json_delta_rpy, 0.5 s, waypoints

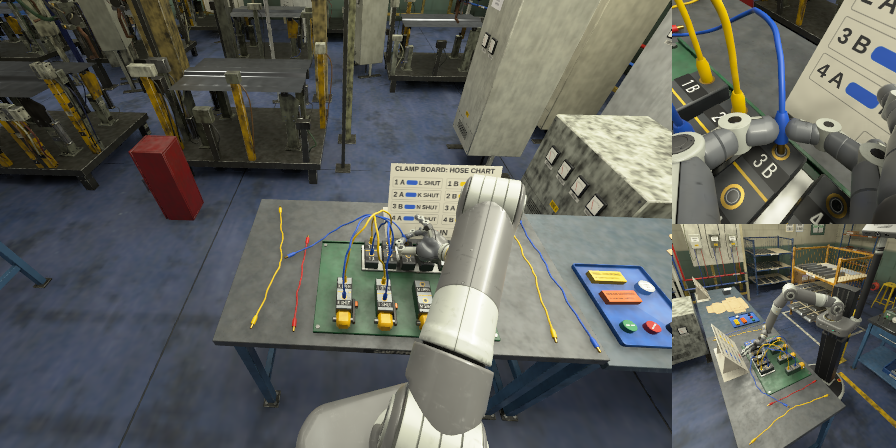R 687 -275 86, 83 38 -40, 45 -89 9, 5, tips 0 -17 157, 30 95 176, 0 11 159, -30 100 174. Base. Head -13 45. Camera 18 138 904, 69 -16 -71, -22 -97 0

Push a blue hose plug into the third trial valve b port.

{"arm": {"position": {"x": -1.4, "y": -0.9, "z": -1.9}, "rotation": {"roll": 0.0, "pitch": 0.1, "yaw": 0.0}, "grip": 0.00, "thumb": {"thumb_x": 0.0, "thumb_y": 11.8, "thumb_z": -6.2}, "index": {"index_x": 0.0, "index_y": 0.0, "index_z": -0.2}, "middle": {"middle_x": 0.0, "middle_y": -19.1, "middle_z": -13.0}, "ring": {"ring_x": 0.0, "ring_y": 0.6, "ring_z": -0.4}}, "base": {"forward": 0.1, "left": 0.0, "turn_left": 0.0}}
